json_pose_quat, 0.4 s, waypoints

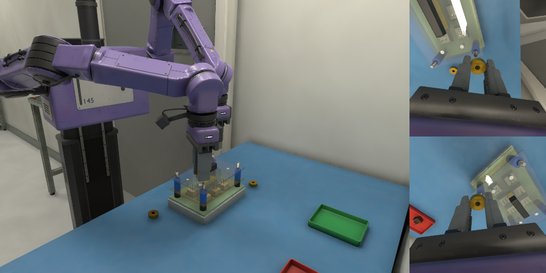R 595 24 142, 0 0 -100, -92 38 0, 27. L 475 181 140, 0 1 -100, -95 30 0, 26. Base. Camera 1050 -369 457, -70 62 -35, 66 75 1
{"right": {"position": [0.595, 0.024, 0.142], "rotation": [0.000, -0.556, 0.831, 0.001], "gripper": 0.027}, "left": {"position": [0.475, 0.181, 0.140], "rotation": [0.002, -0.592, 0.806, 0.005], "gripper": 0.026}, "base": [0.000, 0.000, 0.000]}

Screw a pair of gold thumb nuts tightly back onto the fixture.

{"right": {"position": [0.593, 0.033, 0.131], "rotation": [0.000, -0.602, 0.799, 0.001], "gripper": 0.000}, "left": {"position": [0.479, 0.173, 0.130], "rotation": [-0.001, -0.644, 0.765, 0.000], "gripper": 0.000}}
